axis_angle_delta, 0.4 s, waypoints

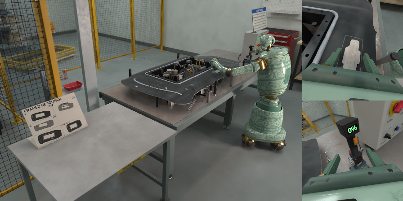R 544 -713 940, 80 -47 -37, -50 -87 0, 80. L 609 167 886, 8 -77 -64, -99 0 -12, 68. Base. Camera -713 2821 1872, 61 -66 -44, -74 -67 0

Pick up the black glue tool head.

right position: 0.0 0.0 0.0
left position: -1.2 2.6 3.4; rotation: -0.09 0.04 1.00 7.0; gripper: 7.0
